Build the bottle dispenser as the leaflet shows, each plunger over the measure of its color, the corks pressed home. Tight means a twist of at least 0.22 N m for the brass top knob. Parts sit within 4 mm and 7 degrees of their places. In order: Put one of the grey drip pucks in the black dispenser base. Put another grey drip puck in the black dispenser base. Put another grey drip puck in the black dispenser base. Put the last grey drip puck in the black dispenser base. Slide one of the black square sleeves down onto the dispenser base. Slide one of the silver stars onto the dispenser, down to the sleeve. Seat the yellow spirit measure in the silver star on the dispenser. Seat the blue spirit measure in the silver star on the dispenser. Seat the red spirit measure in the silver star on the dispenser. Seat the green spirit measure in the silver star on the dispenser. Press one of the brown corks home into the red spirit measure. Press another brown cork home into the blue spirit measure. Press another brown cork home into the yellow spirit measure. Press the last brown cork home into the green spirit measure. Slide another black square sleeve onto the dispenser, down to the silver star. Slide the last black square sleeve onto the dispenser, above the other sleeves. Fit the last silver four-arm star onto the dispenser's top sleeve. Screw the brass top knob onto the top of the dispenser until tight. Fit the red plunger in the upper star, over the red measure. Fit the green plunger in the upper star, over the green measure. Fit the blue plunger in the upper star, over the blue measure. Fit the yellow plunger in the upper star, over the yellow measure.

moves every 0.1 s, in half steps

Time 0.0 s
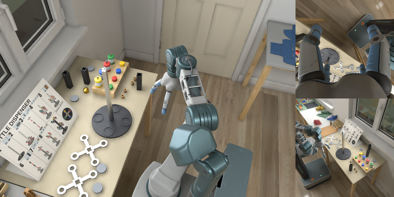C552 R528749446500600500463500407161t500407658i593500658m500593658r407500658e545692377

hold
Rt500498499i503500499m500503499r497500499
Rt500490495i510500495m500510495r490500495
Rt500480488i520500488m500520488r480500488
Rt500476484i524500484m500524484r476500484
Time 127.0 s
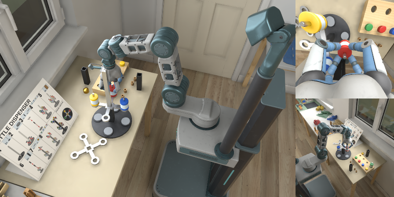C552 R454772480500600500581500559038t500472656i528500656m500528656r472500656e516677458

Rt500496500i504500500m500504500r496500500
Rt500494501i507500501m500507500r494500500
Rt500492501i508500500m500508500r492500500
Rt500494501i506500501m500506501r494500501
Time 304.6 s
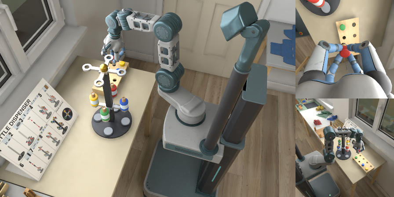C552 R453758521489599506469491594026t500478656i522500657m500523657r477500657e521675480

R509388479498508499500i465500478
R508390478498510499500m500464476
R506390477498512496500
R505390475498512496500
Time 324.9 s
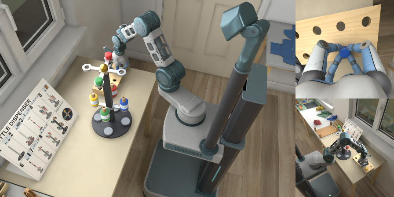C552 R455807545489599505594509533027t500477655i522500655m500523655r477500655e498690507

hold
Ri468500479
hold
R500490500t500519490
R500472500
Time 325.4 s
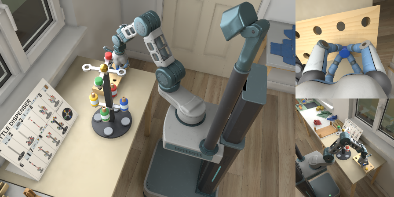C552 R455806545489599505594509533026t500477655i522500655m500523655r477500655e498690506

R500456500
R500448500
R499446494
R504446483
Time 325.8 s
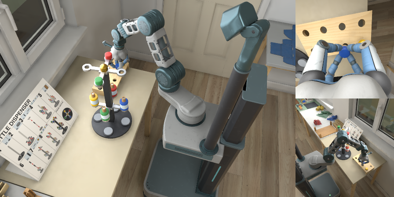C552 R455795544488599506594509533026t500477655i522500655m500523655r477500655e502686502

R508440465500502497500e532472461
R511424452500504497500
R513412443498506499500
R514408439498508499500
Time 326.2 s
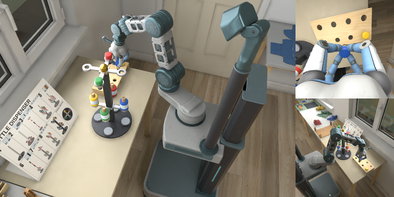C552 R457778534489599506595509530026t500477655i522500655m500523655r477500655e511679491

R515406437498508499500
R514406439498508499500
R514406439497508497500
R514406439497510497500
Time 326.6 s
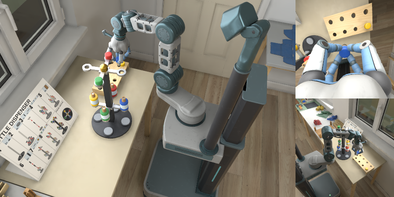C552 R460758521490599506597509524026t500477655i522500655m500523655r477500655e522675477

R516406440497510497500
R516404440500510497500
R514404442500508497500e533504470
R513404443497508497500e523504475
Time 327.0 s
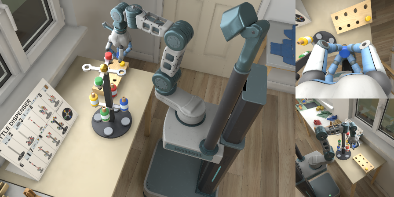C552 R463740510491599507598508518026t500477655i522500655m500523655r477500655e531675467

R513418456497508497500e501502467
R507444470e480500458
R501464477e460498441
R501472483498502499500e444498423
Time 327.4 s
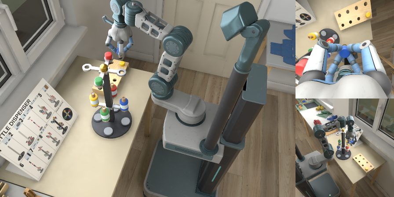C552 R465725502491599506599508515026t500477655i522500655m500523655r477500655e529676459

R504474483498504499500t500518491i468501479r533501479e441496417
R507476482e452496429
R507472482501502498500e468496445
R511450468501504498500
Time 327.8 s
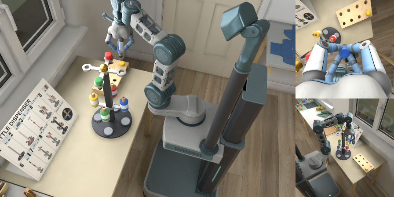C552 R466718497492599506599508513027t500477655i522500655m500523655r477500655e520675445

R515428445501506498500
R515428422
R513440409i468501478m499467478r533501478
R509458398498500499500
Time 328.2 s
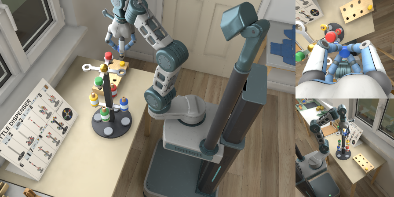C552 R469705480492599507599507510026t500477655i522500655m500523655r477500655e522676437

R507472394
R505484400
R503492414
R500500438
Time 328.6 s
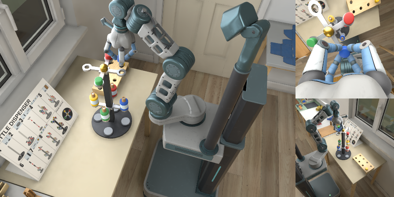C552 R470702462492599507599507511026t500477655i522500655m500523655r477500655e528676428

R499504460
R499502479
hold
Rt500517491i468501478m499467478r533501478
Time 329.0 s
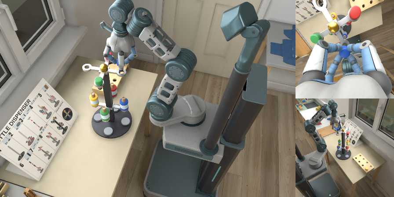C552 R470702457492600506599507511026t500477655i522500655m500523655r477500655e530676426

Ri468501478m499467478r533501478
Ri468501478m499467478r533501478
R500506503i468501478m499467478r533501478
R500514503498500499500i468501478m499467478r533501478
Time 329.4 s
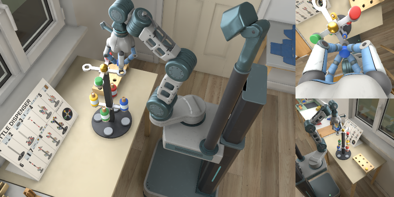C552 R470703457493600506599507511026t500477655i522500655m500523655r477500655e530677426

R500522503i468501478m499467478r533501478
R500528503i468501478m499467478r533501478
R500532500i468501478m499467478r533501478
R500532500i468501478m499467478r533501478
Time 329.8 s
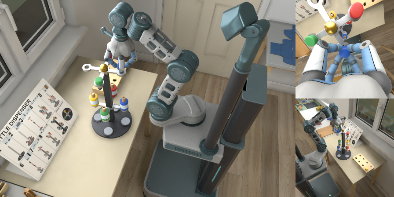C552 R470709457493600505599506511026t500477655i522500655m500523655r477500655e532677425

R500530500i468501478m499467478r533501478
R500528500t500517492i468501478m499467478r533501478
R500522500i468501478m499467478r533501478
Ri468501478m499467478r533501478
